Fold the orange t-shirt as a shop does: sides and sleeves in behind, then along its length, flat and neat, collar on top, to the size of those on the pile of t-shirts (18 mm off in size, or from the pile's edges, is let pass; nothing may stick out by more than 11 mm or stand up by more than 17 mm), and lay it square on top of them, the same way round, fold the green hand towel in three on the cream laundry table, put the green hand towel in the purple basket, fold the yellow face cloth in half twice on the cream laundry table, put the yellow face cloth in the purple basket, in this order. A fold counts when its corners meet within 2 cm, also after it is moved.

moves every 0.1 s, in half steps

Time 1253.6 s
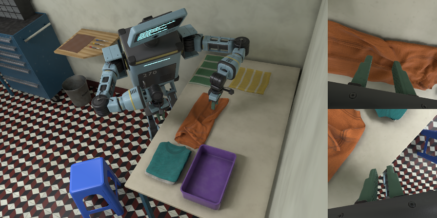C545 R455807528500600499411500454018e378756515 L536808544492600504449499414038e583746605

R538508548498498500500 L489506484498516500500
R545508551496496501505 L485508482498518502500
R547508551 L485510482498516502500
R547508551498498500504 L483510483496516501500
R549510549496498503500 L483508483496518501500
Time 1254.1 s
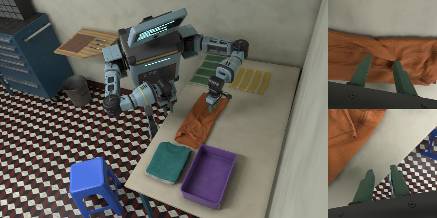C545 R466810542500600497412498452031e394758516 L532810539492600503437497423041e580747600

R550510546496496503503 L483508485498518502500e491496483
R552508544498496500500 L484508486498516502500
R552508544498498498500 L481506485498516500500
R553508542498498500500 L480508487498514500500
R557508537498498500505 L480508489498514502500
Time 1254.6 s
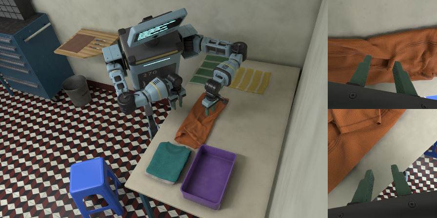C545 R480812555498600494414495450034e414759520 L527812535491600503425495433041e577748594

R561508537498498500500 L478508489498516502500
R560506535496496501500 L476506490498516500500
R556506531 L476506492498514500500
R551506526498498498503 L481506493498512500500
R542504520 L485506494498510500500
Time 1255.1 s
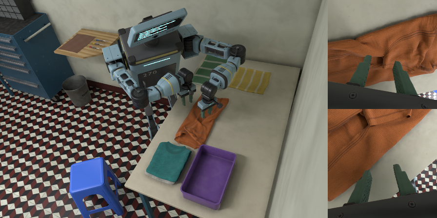C545 R496814564498600491415493448042e430759529 L521814533491600503417494445041e574749590

R531502513498498500500 L489504496498506500500
R515502506
hold
hold
hold
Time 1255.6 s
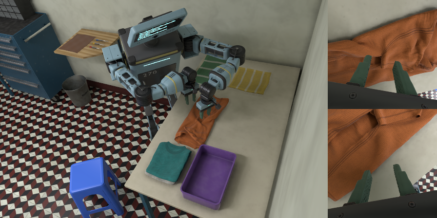C545 R500814566498599490416493447042e434759531 L520814532491600502416493447041e574749589

hold
B500500507
B499501521
B499501536
B498502548
